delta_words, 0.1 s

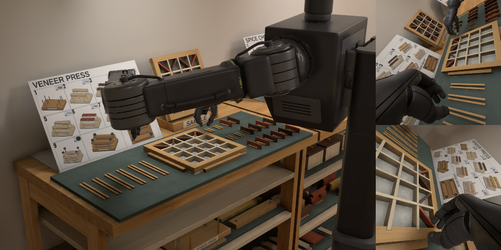R 59 633 1712, -10 98 14, -99 -9 -14, 13, tips 12 26 105, 19 52 105, 5 51 105, -8 33 56, -18 33 51. L -150 541 1382, 0 100 0, -2 0 -100, 13, tips 13 -27 105, 20 -52 106, 5 -52 105, -8 -34 56, -18 -33 50. Base. Camera 705, 0 35 94, 100 0 0

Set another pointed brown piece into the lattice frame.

R right 57 up 1 away 24 ccw 11 close 1t500500499i501500500m500499500r500500500l500500500 L right 0 tipaway 0 open 1t500500500i500500500m500500500r500500500l500500500 B500500500
